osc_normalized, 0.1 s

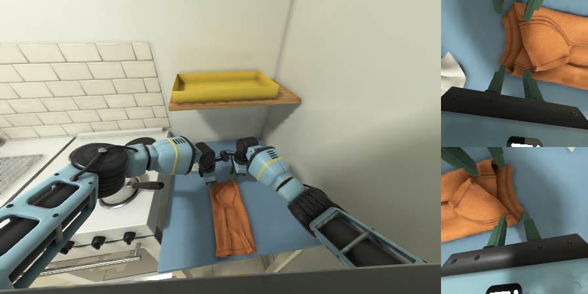R 571 -88 860, 4 23 -97, 99 10 7, 32. L 539 9 861, 9 -16 -98, -99 -9 -8, 34. Base. Head -3 40. Camera 102 -4 1448, 76 -4 -64, -5 -100 0

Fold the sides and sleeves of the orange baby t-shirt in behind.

[0.006, 0.009, -0.010, 0.000, 0.000, 0.000, 0.41, 0.019, 0.005, -0.014, -0.005, 0.007, -0.001, 0.37, 0.000, 0.000, 0.000, 0.000, 0.000]
